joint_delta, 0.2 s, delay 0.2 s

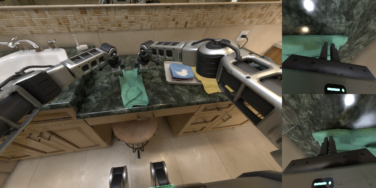R joints 88 6 -109 43 -82 51 123, 667 -51 42, 38 19 -91, -92 -3 -39, 4. L joints 75 10 -76 50 -117 65 134, 661 66 42, 40 -14 -90, 91 10 39, 10. Torso joints 315. Base. Head -6 48. Camera 119 -8 432, 67 -7 -74, -10 -99 0

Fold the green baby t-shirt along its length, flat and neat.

R519513499529493501518506 L513507504513503512501500 B500500500
